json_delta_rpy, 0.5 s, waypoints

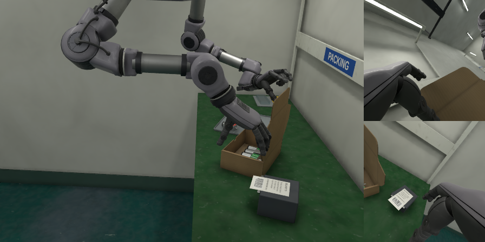R 317 -336 1055, -5 9 -100, 98 20 -3, 93, tips 15 -8 124, 25 98 127, 5 102 125, -16 102 122, -39 99 104. L 386 123 1078, 68 -64 -37, -27 25 -93, 94, tips 15 8 124, 25 -98 127, 5 -103 126, -11 -40 65, -27 -38 59. Base. Camera 421 -1095 1434, -31 87 -39, 94 34 2

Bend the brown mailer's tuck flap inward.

{"right": {"position": {"x": -21.5, "y": 93.2, "z": -68.4}, "rotation": {"roll": 14.5, "pitch": -17.3, "yaw": 19.4}, "thumb": {"thumb_x": 0.1, "thumb_y": -0.1, "thumb_z": 0.3}, "index": {"index_x": 0.5, "index_y": 4.3, "index_z": -1.5}, "ring": {"ring_x": -0.4, "ring_y": 0.0, "ring_z": 0.0}, "little": {"little_x": 0.3, "little_y": 0.1, "little_z": 0.0}}, "left": {"position": {"x": -3.9, "y": 4.6, "z": -37.3}, "rotation": {"roll": 0.5, "pitch": 0.2, "yaw": 0.0}, "grip": 0.87, "thumb": {"thumb_x": 0.0, "thumb_y": 0.2, "thumb_z": 0.3}, "index": {"index_x": 0.4, "index_y": -5.0, "index_z": -1.4}, "middle": {"middle_x": 0.0, "middle_y": 0.2, "middle_z": 0.0}, "ring": {"ring_x": -0.3, "ring_y": 0.0, "ring_z": -0.5}, "little": {"little_x": -0.1, "little_y": -0.3, "little_z": -0.3}}}
